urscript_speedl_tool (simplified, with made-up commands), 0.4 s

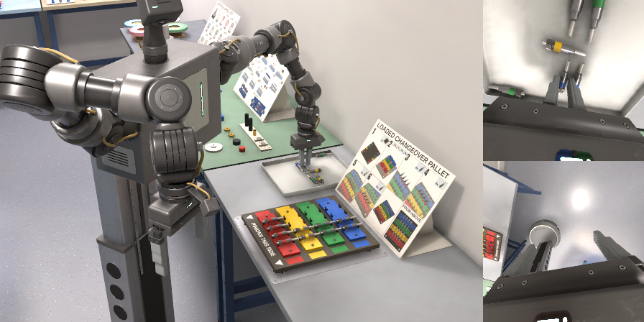R -117 645 820, 0 100 0, -52 0 -85, 110. L 234 1082 1914, 0 100 0, -94 0 -34, 17. Base. Camera 1107, -1 49 87, 100 1 0

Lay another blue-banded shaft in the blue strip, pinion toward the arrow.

right: speedl(in_tool([0.000, 0.000, 0.000, 0.00, 0.00, 0.00]), a=5)
right: rq_move(0)
left: speedl(in_tool([-0.001, 0.000, 0.010, -0.01, -0.01, -0.01]), a=5)
left: rq_move(216)
set_base([0.000, 0.000, 0.000])
